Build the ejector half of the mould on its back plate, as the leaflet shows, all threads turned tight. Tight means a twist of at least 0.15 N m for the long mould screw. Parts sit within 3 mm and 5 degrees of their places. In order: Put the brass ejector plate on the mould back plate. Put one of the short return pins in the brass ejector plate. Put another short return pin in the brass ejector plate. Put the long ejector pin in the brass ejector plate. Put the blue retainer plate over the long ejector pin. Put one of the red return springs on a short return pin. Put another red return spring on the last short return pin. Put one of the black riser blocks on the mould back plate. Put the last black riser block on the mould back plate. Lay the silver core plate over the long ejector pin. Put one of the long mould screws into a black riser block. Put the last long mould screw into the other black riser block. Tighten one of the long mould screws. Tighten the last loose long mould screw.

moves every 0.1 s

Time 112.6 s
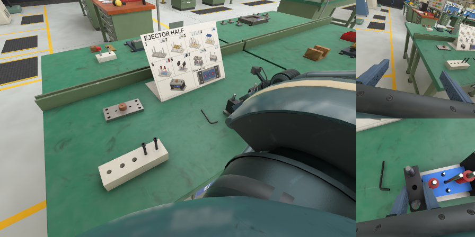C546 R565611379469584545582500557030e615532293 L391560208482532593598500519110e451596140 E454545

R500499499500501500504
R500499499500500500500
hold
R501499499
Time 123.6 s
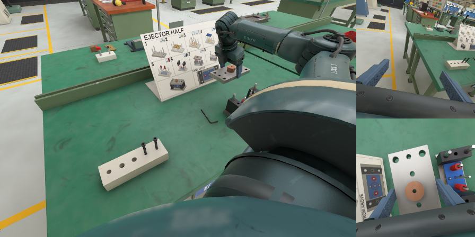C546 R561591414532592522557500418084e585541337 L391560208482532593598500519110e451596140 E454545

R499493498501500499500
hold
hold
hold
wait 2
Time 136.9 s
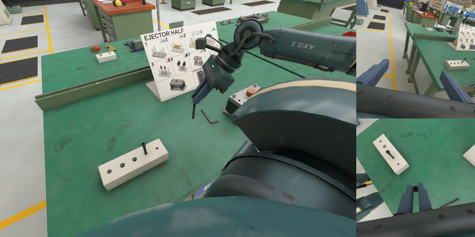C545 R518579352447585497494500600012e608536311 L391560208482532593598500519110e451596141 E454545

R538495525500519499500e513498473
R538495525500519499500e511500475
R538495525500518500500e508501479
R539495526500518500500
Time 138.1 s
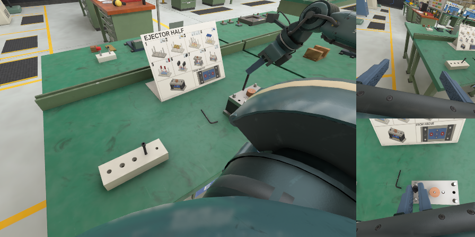C545 R569572384463585537571500570012e615533292 L391560208482532593598500519110e451596140 E454545

R540494524500519500500
R541495524501518500500
R540497525501518500500e498498507
R538501523500518500500e498501508
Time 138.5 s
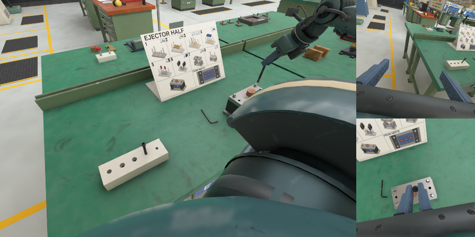C545 R586571395474585546587500548012e615530294 L391560208482532593598500519110e451596141 E454545

R528514516500513500500
R516524509500507499500
R506523504500503499500
R501515501
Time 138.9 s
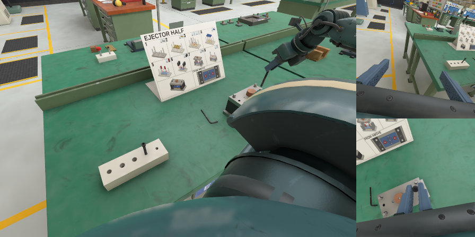C545 R592580399479585548592500539012e614532296 L391560208482532593598500519110e451596140 E454545

R500507499
hold
hold
hold
R500503500
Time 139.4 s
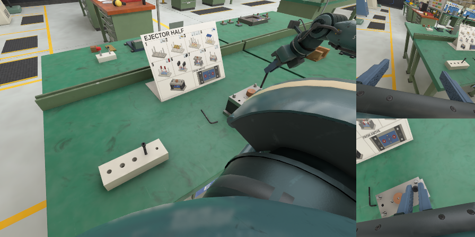C545 R592581398479585548592500540012e614532296 L391560208482532593598500519110e451596141 E454545

R500506500501501500500
R500508500
R500509499
R500514500
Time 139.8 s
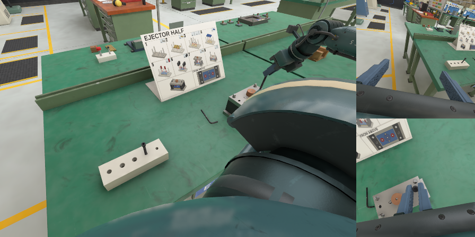C545 R593585398480585549592499539012e614532296 L391560208482532593598500519110e451596141 E454545

R500520500
R499524500
R500524500
R500521500
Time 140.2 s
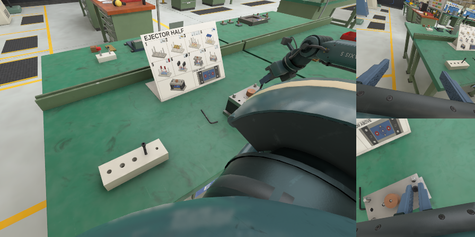C545 R592595398480585549592499539012e614533297 L391560208482532593598500519110e451596141 E454545

R500518500
R500514499
R500510499e500506502
R500507500
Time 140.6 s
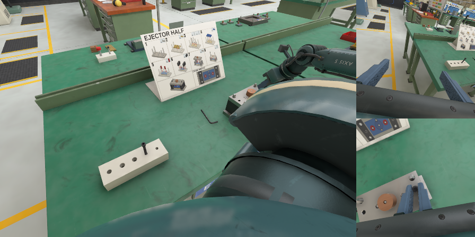C545 R592600398480585549592499539012e614535298 L391560208482532593598500519110e451596141 E454545

R500506500
hold
hold
R499500500500500500510
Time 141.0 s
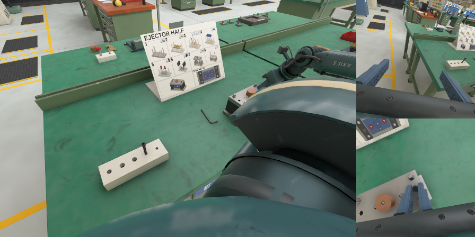C545 R592601398480585549592499539012e614535298 L391560208482532593598500519110e451596140 E454545

R499500500500500500509
hold
hold
R501498500
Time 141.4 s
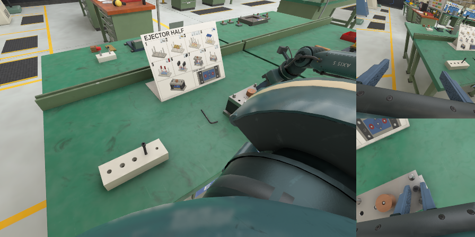C545 R592601398480585549592499539021e614535298 L391560208482532593598500519110e451596140 E454545

R501488500
R498476499500499500500
R488468493500495500500
R477468487500491500507
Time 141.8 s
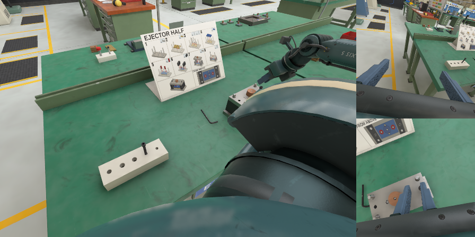C545 R589590396478585548590499543021e614533296 L391560208482532593598500519110e451596140 E454545

R467479480500486500500e503500489
R460493476500483500500e503504490
R457499475500482501500
R456500474499482501500
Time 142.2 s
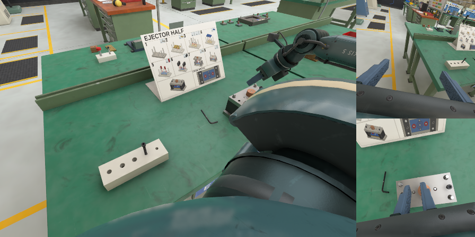C545 R572587386466585541577499564023e615533292 L391561208482532593598500519110e451596141 E454545

R456499474499482500500
R456500473500482500500e500503500
R457500473500482500500e500506502
R458499474500482500500
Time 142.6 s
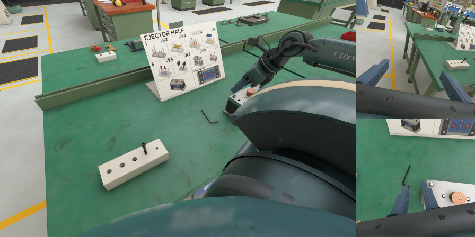C545 R553587375457585531557499582028e615534292 L391560208482532593598500519110e451596140 E454545

R457499474500482501500
R457500473499482501500
R458499473499482500500
R458499473500482500500e495503517
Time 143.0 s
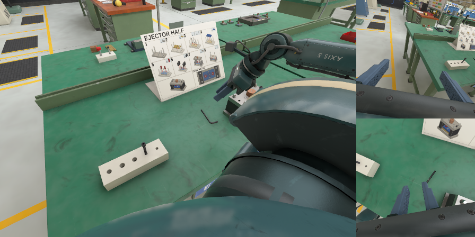C545 R535586363451585518533499594028e614534297 L391560208482532593598500519110e451596141 E454545

R458499473500482500500e493506521
R458499473500482500500
R458499473499482501500
R459500473499482501500
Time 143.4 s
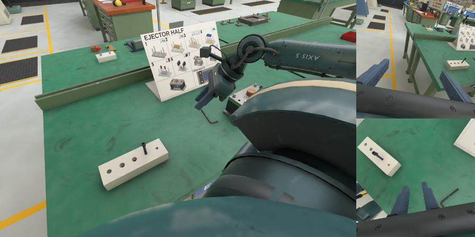C545 R517586351447585504507500600028e611535307 L391560208482532593598500519110e451596140 E454545

R459499473500482500500
R459499473500482500500
R459499473500482500500
R460499474500482500500
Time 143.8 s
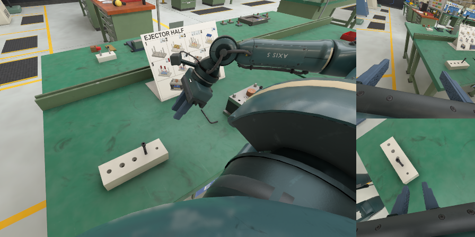C545 R499585339448585490479499598028e602537322 L391560208482532593598500519110e451596140 E454545

R460499474500482500500
R460500474500482500500
R461503473499482500500
R463507475499484501500e458507530
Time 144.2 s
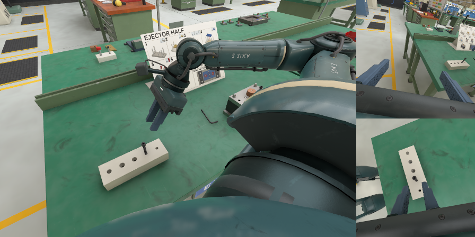C545 R481586328453585475454500589028e585541338 L391560208482532593598500519110e451596140 E454545

R474516483500489501500e470504519
R487523492501494500500
R496521497500498500500
R499514499
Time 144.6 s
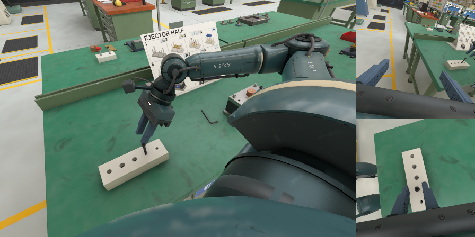C545 R476595324455585472447500585028e576543343 L391560208482532593598500519110e451596140 E454545

R500507500
hold
hold
hold
R501507500
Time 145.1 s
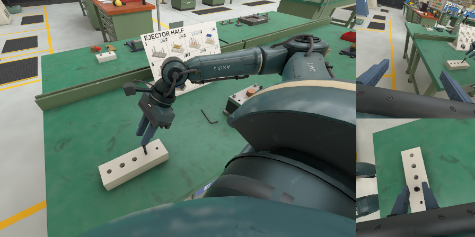C545 R476596324455585472447500585028e576543343 L391560208482532593598500519110e451596140 E454545

R500514500501499499500
R500515500
R500512500
R500509500
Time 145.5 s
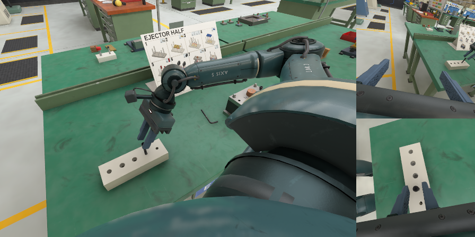C545 R476601324456586472446500584028e575545344 L391560208482532593598500519110e451596140 E454545

R500506501
hold
R500501500
R500500500500500500472
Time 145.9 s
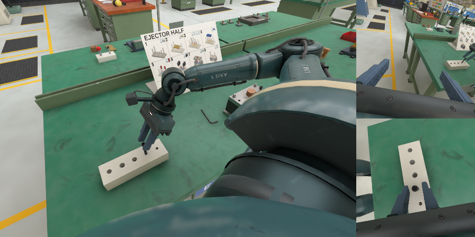C545 R476603324456586473446499584028e575545344 L391560208482532593598500519110e451596140 E454545

hold
R500500500
hold
hold
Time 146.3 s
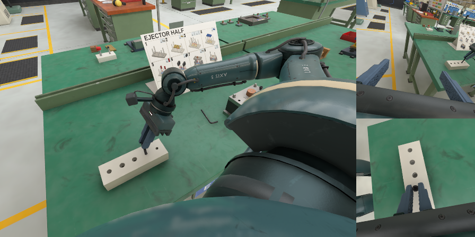C545 R476603324456586472446499584012e575545344 L391560208482532593598500519110e451596140 E454545

hold
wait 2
R500490500
R500480500
R500474500
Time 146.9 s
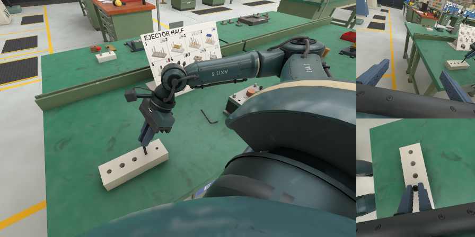C545 R476599324456586473446499584012e576544344 L391560208482532593598500519110e451596140 E454545

R501472500500501500500
R507468504500503500500
R515467509499506500500
R526475517499512500500
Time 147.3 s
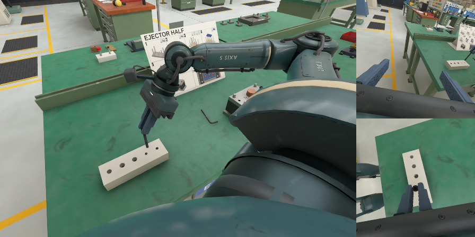C545 R479586326455585474450500587012e580541341 L391560208482532593598500519110e451596140 E454545

R536485523500516500500
R541491526500517500500
R542493526500518500500
R541493526500518500500e535497462
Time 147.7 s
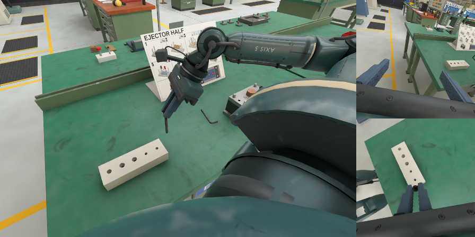C545 R496580337449585487474500597012e598538327 L391560208482532593598500519110e451596140 E454545

R541492527500518500500e528499463
R542492527500517500500e525499463
R542493527500517500500e520497465
R542493527500518500500e517498467
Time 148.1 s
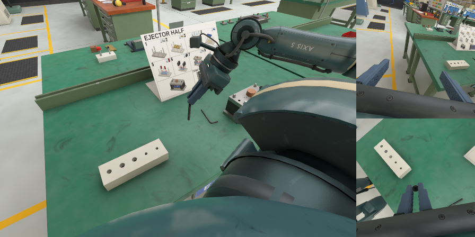C545 R514577349447585500500500600012e609537310 L391560208482532593598500519110e451596140 E454545

R542493527500518499500e514500471
R543492527500518499500e511502474
R543493527500518500500
R543493526500518500500
